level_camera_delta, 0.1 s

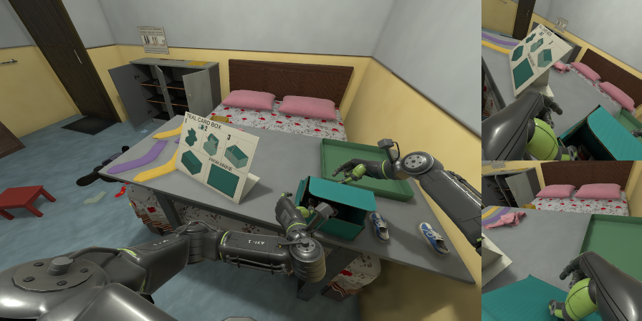R 358 459 439, -66 75 1, 22 18 96, 24, tips 16 20 125, 15 75 126, 6 43 74, -10 40 66, -21 39 60. L 191 464 338, 63 47 62, 71 -2 -71, 40, tips 15 -10 124, 15 -85 126, 7 -44 73, -10 -40 65, -21 -39 58. Base. Camera 625, 0 65 76, 100 0 0

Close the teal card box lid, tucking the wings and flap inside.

R499501500500500500502t499498500i499500500m500500500r500500500l500500499 L485478484504519519501i500501500m500500501r500500501l500500501 B500500500
